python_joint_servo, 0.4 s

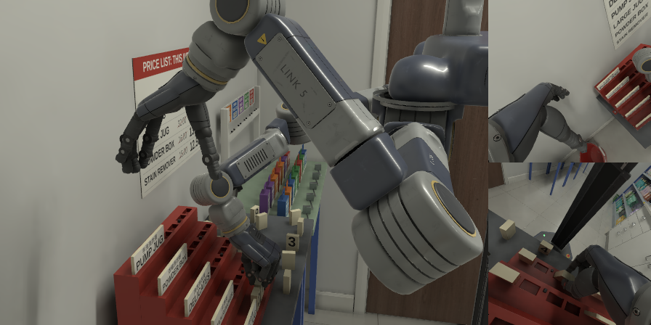R joints -23 77 -102 43 113 -94 -123, 367 112 65, 12 -8 -99, -98 -17 -11, 3, tips 15 35 124, 16 60 125, 6 45 64, -10 42 57, -22 41 52. L joints 92 89 -44 104 92 -99 11, 373 419 411, 0 0 -100, -100 0 0, 96, tips 15 12 123, 21 -106 124, 4 -106 125, -13 -107 122, -28 -104 102. Torso joints 633. Base. Camera 44 961 610, 37 -88 -30, -92 -39 0
right.servo_j([-0.404, 1.347, -1.774, 0.750, 1.967, -1.639, -2.150])
right.gripper.move(0.003)
right.move_thumb(0.015, 0.035, 0.124)
right.move_index(0.016, 0.060, 0.125)
right.move_middle(0.006, 0.045, 0.064)
right.move_ring(-0.010, 0.042, 0.057)
right.move_little(-0.022, 0.041, 0.052)
left.servo_j([1.609, 1.548, -0.771, 1.810, 1.613, -1.721, 0.200])
left.gripper.move(0.096)
left.move_thumb(0.015, 0.012, 0.123)
left.move_index(0.021, -0.106, 0.124)
left.move_middle(0.004, -0.106, 0.125)
left.move_ring(-0.013, -0.107, 0.122)
left.move_little(-0.028, -0.104, 0.102)
torso.move(0.633)
base.move(0.000, 0.000, 0.000)

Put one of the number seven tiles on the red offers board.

right.servo_j([-0.320, 1.329, -1.763, 0.833, 1.963, -1.571, -2.190])
right.gripper.move(0.000)
right.move_thumb(0.016, 0.040, 0.123)
right.move_index(0.017, 0.054, 0.124)
right.move_middle(0.006, 0.044, 0.064)
right.move_ring(-0.010, 0.041, 0.057)
right.move_little(-0.021, 0.041, 0.053)
left.servo_j([1.611, 1.545, -0.771, 1.810, 1.612, -1.721, 0.197])
